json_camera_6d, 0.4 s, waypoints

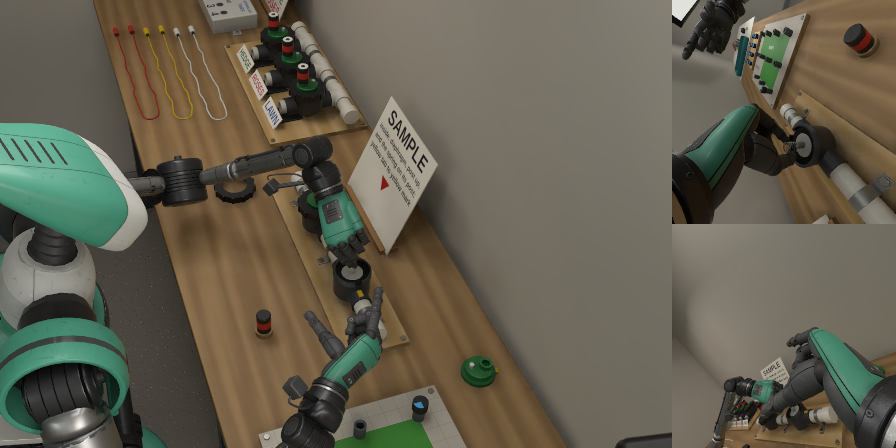R 15 129 1395, -20 -73 66, 94 -33 -9, 71, tips 15 -12 123, 15 105 124, 6 43 75, -10 40 66, -21 39 60. L 32 67 1684, 42 63 65, -7 -69 72, 7, tips 15 -29 124, 16 -56 125, 7 -45 63, -10 -42 56, -22 -42 51. Base. Camera 1317, 3 -72 -69
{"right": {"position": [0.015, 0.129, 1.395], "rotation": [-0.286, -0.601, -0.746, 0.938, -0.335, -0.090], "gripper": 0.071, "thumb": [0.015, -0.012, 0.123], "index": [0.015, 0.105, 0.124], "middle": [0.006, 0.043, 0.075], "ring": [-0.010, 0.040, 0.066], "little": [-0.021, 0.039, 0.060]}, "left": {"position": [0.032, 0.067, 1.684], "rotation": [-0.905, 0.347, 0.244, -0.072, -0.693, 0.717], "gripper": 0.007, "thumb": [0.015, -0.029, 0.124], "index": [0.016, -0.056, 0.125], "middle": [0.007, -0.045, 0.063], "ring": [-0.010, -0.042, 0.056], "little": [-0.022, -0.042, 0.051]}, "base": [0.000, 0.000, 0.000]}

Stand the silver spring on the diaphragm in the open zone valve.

{"right": {"position": [0.014, 0.129, 1.395], "rotation": [-0.286, -0.601, -0.746, 0.938, -0.335, -0.090], "gripper": 0.071, "thumb": [0.015, -0.012, 0.123], "index": [0.016, 0.106, 0.124], "middle": [0.006, 0.044, 0.075], "ring": [-0.009, 0.040, 0.066], "little": [-0.021, 0.038, 0.060]}, "left": {"position": [0.032, 0.076, 1.687], "rotation": [-0.893, 0.366, 0.260, -0.073, -0.690, 0.720], "gripper": 0.000, "thumb": [0.016, -0.041, 0.121], "index": [0.018, -0.045, 0.121], "middle": [0.007, -0.045, 0.063], "ring": [-0.011, -0.043, 0.056], "little": [-0.021, -0.041, 0.052]}, "base": [0.000, 0.000, 0.000]}
